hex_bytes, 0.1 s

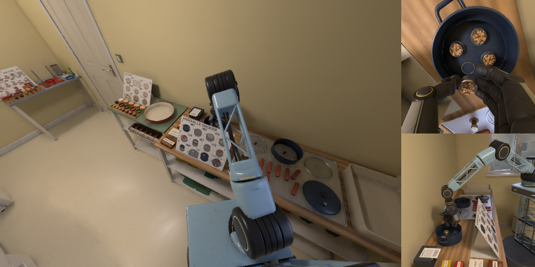R 140 809 865, 4 100 -7, 88 0 48, 32, tips 0 -28 176, 30 24 177, 0 27 178, -30 27 178. Base. Camera 932, 0 74 67, 100 0 0

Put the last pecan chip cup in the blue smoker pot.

8098018B6800800800E4A800800800800800800800800800800800800800800800
